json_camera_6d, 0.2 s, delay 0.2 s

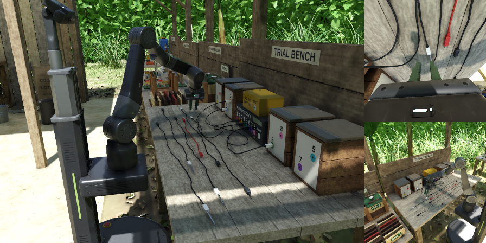R 66 -84 1711, -4 74 67, -99 8 -15, 23. Base. Camera 512, -3 -95 -30
{"arm": {"position": [0.066, -0.084, 1.711], "rotation": [0.163, 0.667, -0.727, -0.986, 0.082, -0.146], "gripper": 0.023}, "base": [0.000, 0.000, 0.000]}

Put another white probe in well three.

{"arm": {"position": [0.066, -0.078, 1.714], "rotation": [0.168, 0.669, -0.724, -0.985, 0.078, -0.156], "gripper": 0.023}, "base": [0.000, 0.000, 0.000]}
